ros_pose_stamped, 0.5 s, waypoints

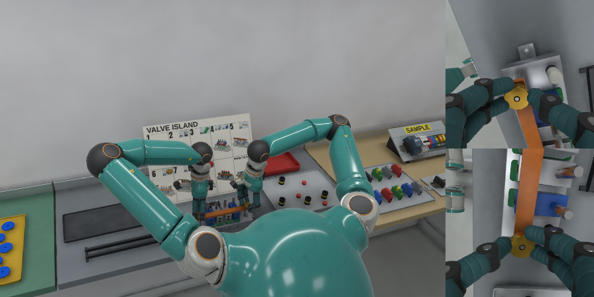R 365 -33 90, 6 2 -100, 98 17 7, 14, tips 0 -16 144, 12 12 146, -12 17 147. L 370 143 89, -6 1 -100, 95 -31 -6, 14, tips 0 15 144, 12 -14 145, -12 -17 146. Base. Camera -485 438 982, 76 -32 -57, -35 -94 7
right_pose: {position: {x: 0.3651, y: -0.0326, z: 0.0895}, orientation: {x: 0.644, y: 0.765, z: 0.028, w: 0.018}}
right_gripper: {position: 0.0138}
right_thumb: {thumb_x: 0.0000, thumb_y: -0.0161, thumb_z: 0.1439}
right_index: {index_x: 0.0115, index_y: 0.0125, index_z: 0.1456}
right_middle: {middle_x: -0.0115, middle_y: 0.0171, middle_z: 0.1468}
left_pose: {position: {x: 0.3703, y: 0.1428, z: 0.0891}, orientation: {x: -0.810, y: -0.586, z: 0.021, w: 0.024}}
left_gripper: {position: 0.0137}
left_thumb: {thumb_x: 0.0000, thumb_y: 0.0154, thumb_z: 0.1442}
left_index: {index_x: 0.0115, index_y: -0.0137, index_z: 0.1451}
left_middle: {middle_x: -0.0115, middle_y: -0.0171, middle_z: 0.1460}
base: {forward: 0.0000, left: 0.0000, turn_left: 0.000}

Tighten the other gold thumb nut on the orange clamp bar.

right_pose: {position: {x: 0.3655, y: -0.0365, z: 0.0915}, orientation: {x: 0.651, y: 0.759, z: 0.027, w: 0.018}}
right_gripper: {position: 0.0195}
right_thumb: {thumb_x: 0.0000, thumb_y: -0.0196, thumb_z: 0.1441}
right_index: {index_x: 0.0115, index_y: 0.0155, index_z: 0.1462}
right_middle: {middle_x: -0.0115, middle_y: 0.0207, middle_z: 0.1472}
left_pose: {position: {x: 0.3693, y: 0.1427, z: 0.0910}, orientation: {x: -0.813, y: -0.581, z: 0.020, w: 0.026}}
left_gripper: {position: 0.0193}
left_thumb: {thumb_x: 0.0000, thumb_y: 0.0189, thumb_z: 0.1446}
left_index: {index_x: 0.0115, index_y: -0.0168, index_z: 0.1455}
left_middle: {middle_x: -0.0115, middle_y: -0.0201, middle_z: 0.1463}
